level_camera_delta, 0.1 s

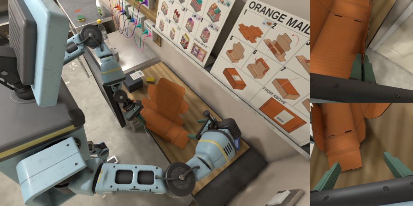R 206 744 336, -47 80 38, 61 -2 79, 96. L -72 785 393, 57 71 -41, -58 -1 -82, 3. Base. Camera 1713, -1 83 56, 100 1 0

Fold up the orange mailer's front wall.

R494505480504484506514 L500504500499499501497 B500500500
